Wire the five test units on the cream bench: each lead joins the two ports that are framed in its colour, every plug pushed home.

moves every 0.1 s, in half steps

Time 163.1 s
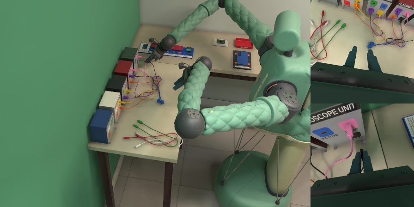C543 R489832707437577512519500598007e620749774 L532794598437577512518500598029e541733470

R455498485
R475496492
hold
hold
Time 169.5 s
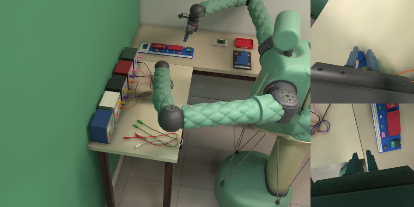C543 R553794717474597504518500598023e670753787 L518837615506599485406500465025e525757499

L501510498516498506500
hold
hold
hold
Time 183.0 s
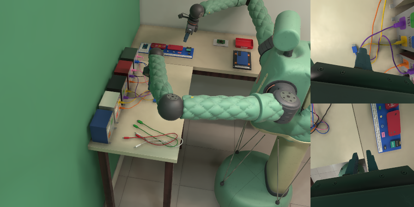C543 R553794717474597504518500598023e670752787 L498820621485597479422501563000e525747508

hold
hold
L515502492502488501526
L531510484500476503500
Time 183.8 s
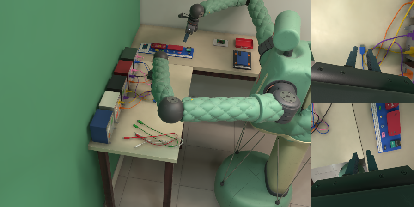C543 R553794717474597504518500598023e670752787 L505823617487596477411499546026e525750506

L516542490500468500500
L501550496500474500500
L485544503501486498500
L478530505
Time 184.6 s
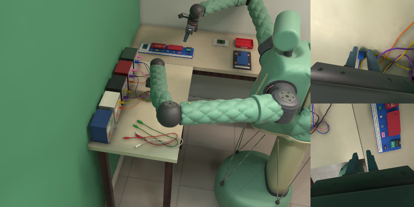C543 R553794717474597504518500598023e670752787 L505836617494597475403500525026e524757507

hold
hold
L500512500
L502524501
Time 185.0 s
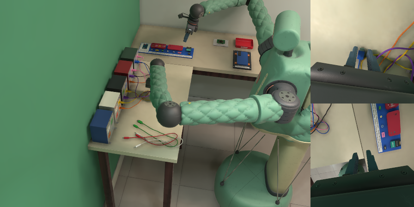C543 R553794717474597504518500598023e670752787 L504838617494597475403500526026e523757508

L503526500
L500516500
L503506505
L506500515
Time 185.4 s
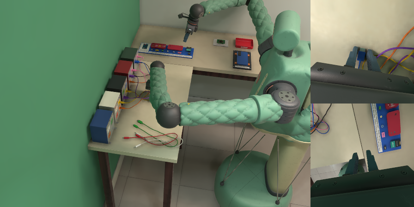C543 R553794717474597504518500598023e670752787 L505841618493597475403500526026e523760509

L509498521e496500533
Re490498499 L507498519e496500533
L505498512500500500474e496506523
hold
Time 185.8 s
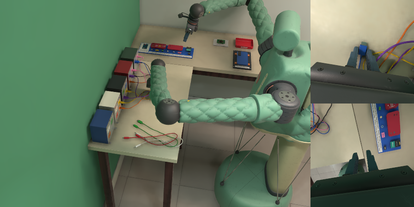C543 R553794717474596504518500598023e670752787 L506841622493596475403500525018e523759513

hold
hold
hold
hold
L503474497
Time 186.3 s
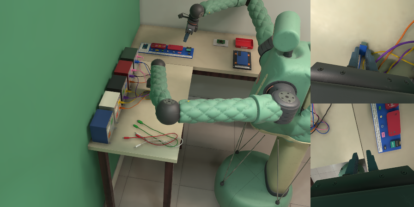C543 R553794717474597504518500598023e670753787 L506841622494596475403500525017e523759513

L504448495502502501500
L500428494502512501500
L495426493500524500500
L485432496500542500500
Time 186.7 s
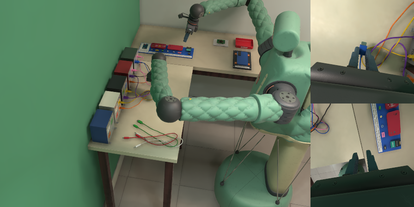C543 R553794717474596504518500598023e670753787 L505827621490597476407500537017e524753511

L477442499500558500500
L464458506500566500500
L454470511500566500500
L446480515500566500500e499494507
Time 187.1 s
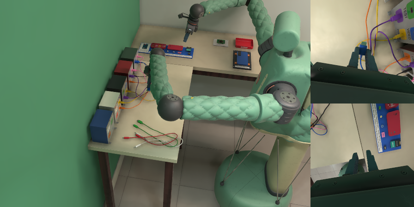C543 R553794717474597504518500598023e670753787 L496819623481597483434500575017e524748508

L446486517500564500500
L445488519502566501500
L446492517502566501500
L445496516502566501500
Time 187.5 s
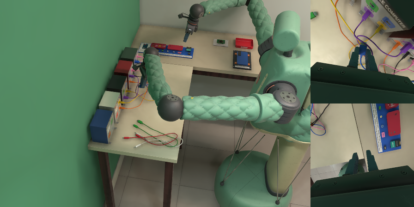C543 R553794717474597504518500598023e670753787 L484818627475597494476500597017e525748508

L447500516500564500500
L449510514500560500500
L450516513500550503500
L455516510500530503500
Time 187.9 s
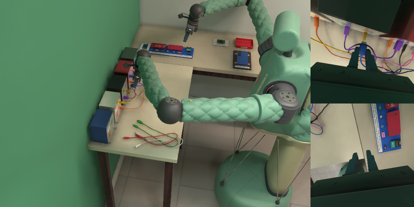C543 R553794717474597504518500598023e670753787 L475820630475597503512500599017e524752508

L464510506500512500500
L480502502
hold
hold
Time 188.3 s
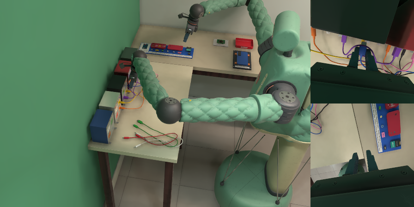C543 R553794717474597504518500598023e670753787 L469822632475597504517500598017e524754509

hold
hold
L501498498
hold
L508494496498500490500
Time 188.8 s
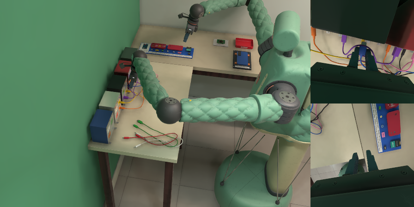C543 R553794717474597504518500598023e670753787 L469822632475597504517500599017e524754510

L517488496497502479500e496504523
L521486497496500471500
L522486495496500468500
L524486494494500466500
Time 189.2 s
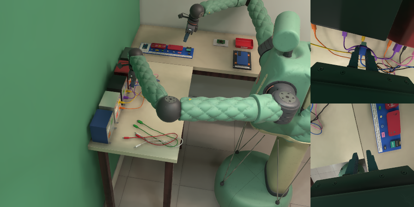C543 R553794717474597504518500598023e670753787 L473820631493600502517499598017e523754512

L522486492493500468500
L524484494495500475500
L524486494497500485500
L515490494
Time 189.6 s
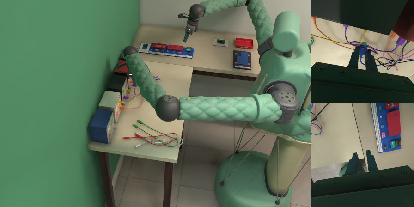C543 R553794717474597504518500598023e670753787 L477818630511599498517500598017e523755515

L507494495
hold
hold
L510484501497500487500
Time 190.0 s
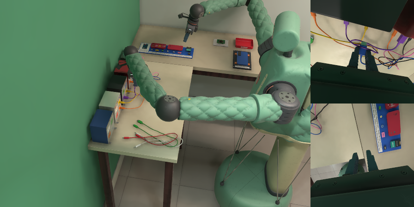C543 R553794717474597504518500598023e670753787 L478817630512599498517500598017e523755515

L519468503495500475500
L522458505494500466500
L523458504494500464500
L523460504494500469500
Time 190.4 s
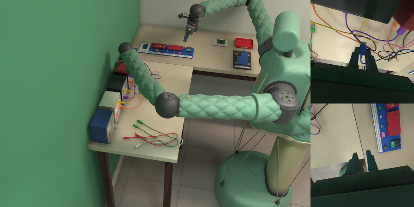C543 R553794717474597504518500598023e670753787 L481811631530595495517500599017e522756521

L520468501495502481500
L511478499499500492500
L507488498500500497500
hold
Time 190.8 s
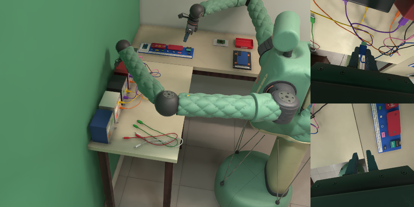C543 R553794717474597504518500598023e670753787 L484806632542591493517500598017e522756523

hold
hold
L490502499503500513500e499494507
L477506499507500526500e501488496
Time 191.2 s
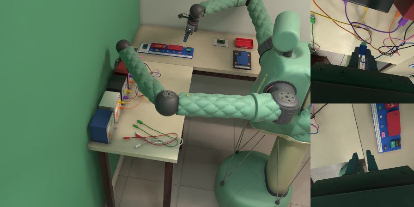C543 R553794717474597504518500598023e670752787 L484807632539592493518500598017e522755523

L470508496507500535500
L468516494508500538500
L467514499509500539500
L473522498509500539500
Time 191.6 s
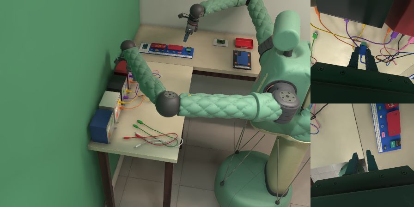C543 R553794717474596504518500598023e670752787 L477810632514599498518500598017e523752517

L478528498506500539500
L483530496506500539500
L487532497506500539500
L488532495507500535500
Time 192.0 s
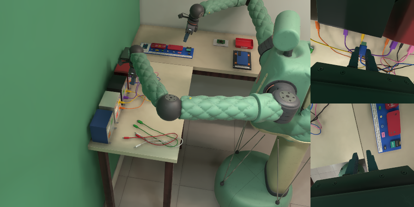C543 R553794717474597504518500598023e670752787 L473816632489599502518500598017e524751511

L487528500506500524500
L484524500503500513500
L487514500
hold
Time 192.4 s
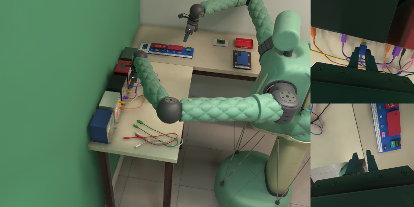C543 R553794717474597504518500598023e670752787 L469822632475597505518500598017e523753510

hold
hold
hold
hold
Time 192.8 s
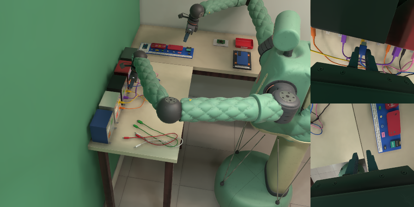C543 R553794717474596504518500598023e670752787 L469822632475597505518500598017e524753510

L497496497
L491494498500502500500
L490494499
L490496499
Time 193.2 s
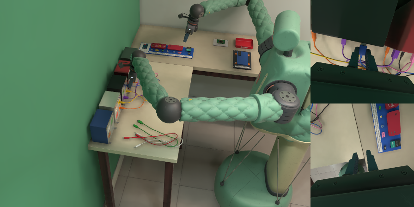C543 R553794717474597504518500598023e670752787 L468822632475597505518500598017e523753510

L490498499
L490498499
L487498500e497504519
L484498500e497504519
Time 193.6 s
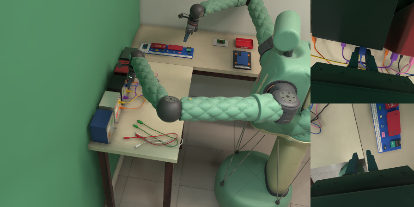C543 R553794717474596504518500598023e670752787 L466822632475597505519500598017e523753511

L484498500e497506519
Re493492499 L483498501
L477498502
L500498497500500500500
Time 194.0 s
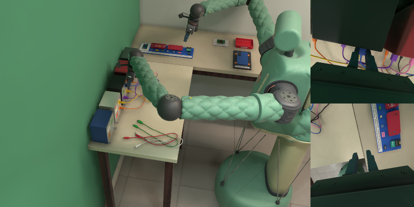C543 R553794716474596504518500598023e669752786 L466821632477597504519501598017e523752513

L500500497502500504500
hold
L498498499
hold
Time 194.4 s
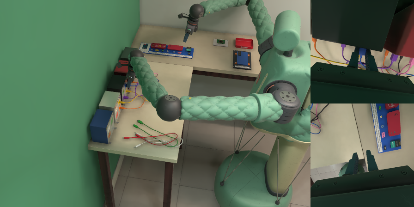C543 R553794717474597504518500598023e670752787 L466822632476597504519500598017e523752512

hold
L501498498503500503500
L504498498
hold
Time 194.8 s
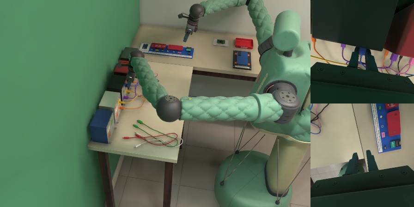C543 R553794717474597504518500598023e670752787 L466822632475597505519499598017e523752511

hold
L504498498500500500515
hold
hold
hold
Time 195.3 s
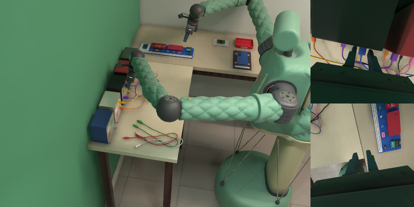C543 R553794717474597504518500598023e670752787 L466822632475597505518500598032e523752511

hold
hold
L504488498
L507472498
L511464481500502500500
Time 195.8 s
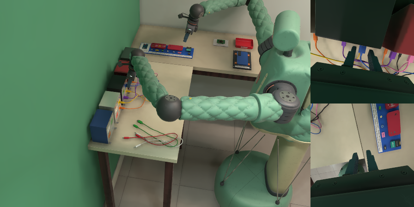C543 R553794717474597504518500598023e670752787 L466820632475597505518500598032e524751511

L520472451500508500500
L526486423500514500497
L530502405500518500500
L532514399500520500500
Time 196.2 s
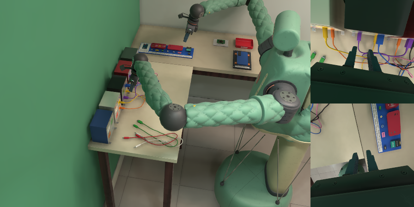C543 R553794716474596504518500598023e670752787 L471817619475597507527500596029e527750496

L535520396498522499500
L535518399498522499500
R503498500 L534516401500520500500
L534518401500520500500e542514413
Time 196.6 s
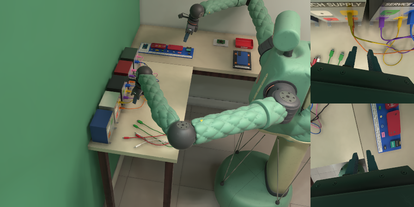C543 R553794717474596504518500598023e670752787 L478821598476597511542500591029e535753474

L534520398500520500500
L530526408500520500500
L528538419498520499500
L521548444498516499500
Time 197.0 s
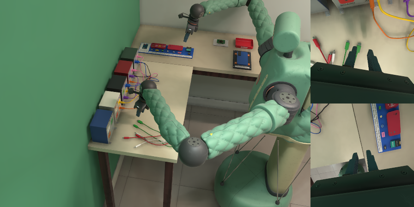C543 R553794717474596504518500598023e670754787 L485829577478597514556500583029e545757456

L510546472500510500500
L503534490
L501514498
hold
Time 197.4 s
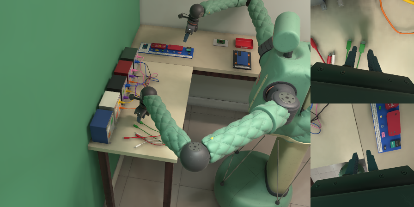C543 R553795717474597504518500598023e670754787 L485835575479597515558500581029e547761452

hold
L503514497501502498500
L501528498e491512511
L501532498
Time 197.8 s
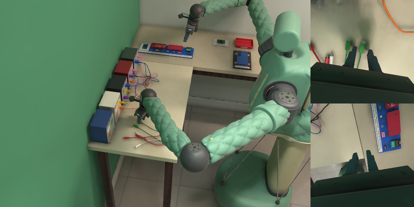C543 R553794717474597504518500598023e670753787 L486838575480597515559500581029e547762453

L501520498
hold
L501500498
L501496498500500500471
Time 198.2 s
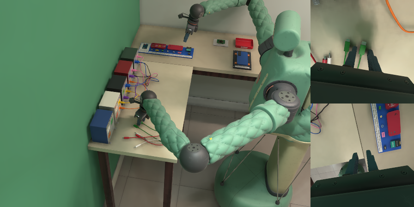C543 R553794717474597504518500598023e670752787 L486841575480597515559500581029e547763453

L501498498
hold
hold
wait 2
L497472503
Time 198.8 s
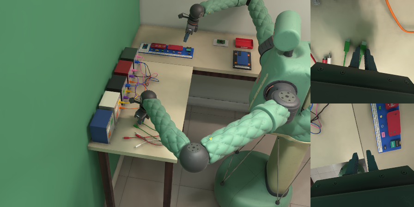C543 R553794717474597504518500598023e670752787 L486841575480597515559500581014e547763453

L494446510499500502500
L491424526
L490420543500498500500
L485424561500488500500e465464560
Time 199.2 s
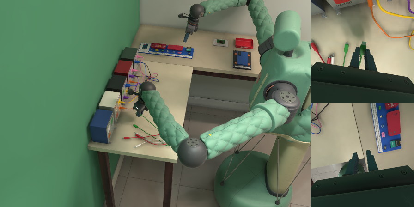C543 R553794717474597504518500598023e670752787 L484828581479597515559500581014e544758457

L485440571500476500500e457466576
L480454580502468501500e452474588
Re488492498 L479468584502466501500e453482594
L476488584502466501500e454494602
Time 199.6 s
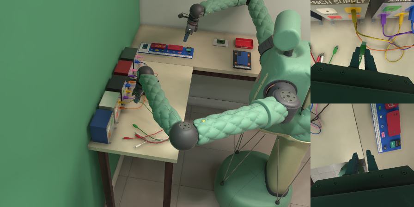C543 R553794717474597504518500598023e670752787 L479819597477597510541500591014e535751473

L472496586500466503500
L464506580500470503500
L460518566500474500500
L459514539
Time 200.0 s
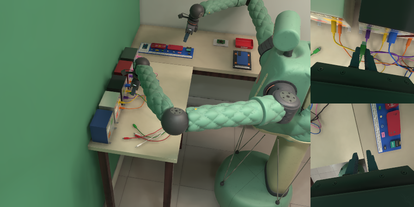C543 R553795717474597504518500598023e670752787 L472820614475597505520501598014e528751492

L465506520502494501500
L481500505
hold
hold
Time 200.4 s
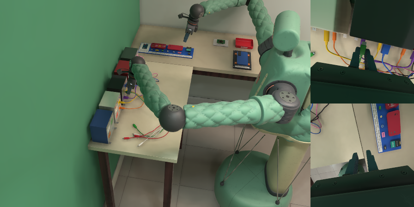C543 R553794717474597504518500598023e670752787 L467822617474597504517500599014e526752497

hold
hold
L497498497
L493498499500502500500
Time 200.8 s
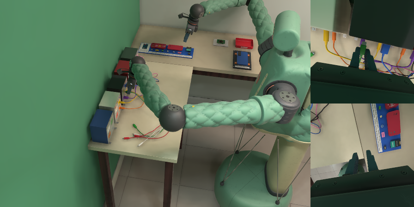C543 R553794717474597504518500598023e670752787 L467822617474596504517500598014e526752497

L490498499
L490496499
L490496499
L489498501
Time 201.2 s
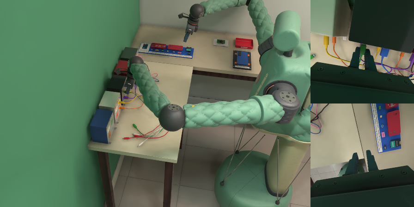C543 R553794717474597504518500598023e670752787 L465822617475597504518500598014e526753498

L486498501
L483498501
L480498502
L477498502
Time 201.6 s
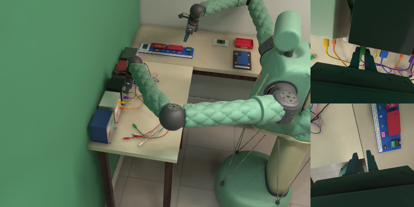C543 R553794717474596504518500598023e670752787 L463822618476597504518500598014e526753499

L477498502
L501498498502500501500
L500498497502500504500
hold
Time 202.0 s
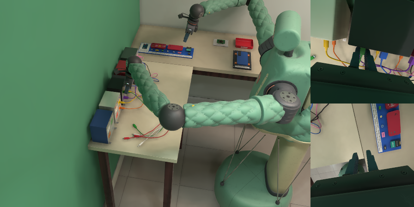C543 R553795717474597504518500598023e669752787 L463822618476597504518501598014e526753499

hold
hold
hold
L501498498
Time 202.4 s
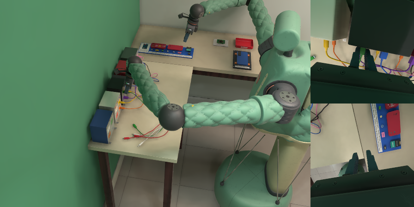C543 R553794717474597504518500598023e670752787 L463822618475597504518501598014e526753499

L504498498
L505496497502500501500
hold
hold
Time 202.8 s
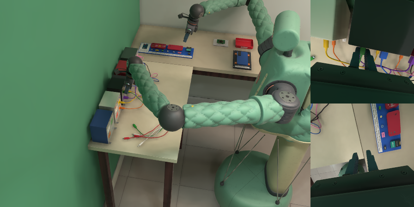C543 R553795717474597504518500598023e670752787 L463822618474597505518500598014e526753498

L505496497500500500515
hold
hold
hold
L503494500
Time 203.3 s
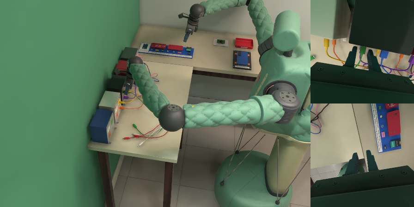C543 R553794717474596504518500598023e670752787 L464821617474597505518500598029e526753498

L504482498
L506468492
L508468465500498500500
L508478434500494503497
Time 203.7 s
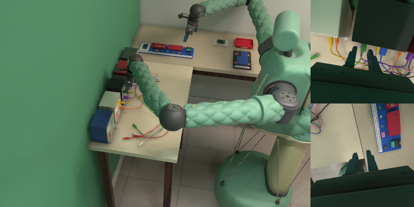C543 R553795717474597504518500598023e670752787 L465817615474597505518500598029e527751495

L506494406500492503500
L508506394500492503500
L507514389500490503500e530510421
L508514391500490503500e533508423
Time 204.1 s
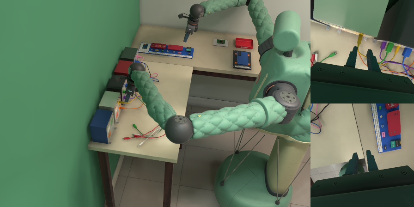C543 R553794716474596504518500598023e670752787 L466818595472596503512500599026e533751478

L508512391500490503500
L508514391500492503500
L508514391500492503500
L507516389500490503500
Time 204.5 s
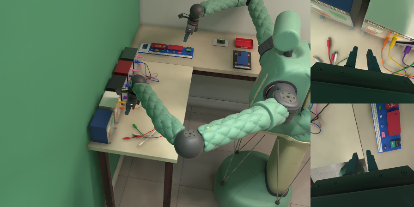C543 R553794717474596504518500598023e670753787 L467821575470595502506500600026e543754460

L508516391500490503500e545512434
L508518391499490504500e547512435
L508528407499492504500e539518447
L508542426500492503500
